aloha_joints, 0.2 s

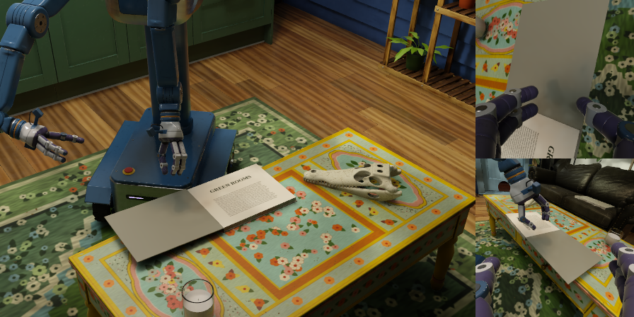R joints 84 11 45 73 -84 -68, 622 -111 216, 2 96 -28, 96 5 26, 126, tips 0 -75 146, 12 74 147, -12 74 147. L joints 108 -15 104 20 29 43, 569 176 130, 54 10 -84, -55 -72 -44, 45, tips 0 34 146, 12 -28 147, -12 -28 147. Torso joints 535. Camera 1998 587 1181, -82 -12 -56, -15 99 1
[1.885, -0.269, 1.815, 0.354, 0.510, 0.753, 0.35, 0.000, 0.034, 0.146, 0.012, -0.028, 0.147, -0.012, -0.028, 0.147, 1.468, 0.195, 0.777, 1.277, -1.469, -1.184, 1.00, 0.000, -0.075, 0.146, 0.012, 0.074, 0.147, -0.012, 0.074, 0.147, 0.535]

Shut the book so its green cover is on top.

[1.769, -0.335, 1.696, 0.314, 0.645, 0.749, 0.27, 0.000, 0.026, 0.144, 0.012, -0.019, 0.145, -0.012, -0.019, 0.145, 1.467, 0.195, 0.774, 1.277, -1.470, -1.183, 1.00, 0.000, -0.075, 0.146, 0.012, 0.074, 0.147, -0.012, 0.074, 0.147, 0.534]
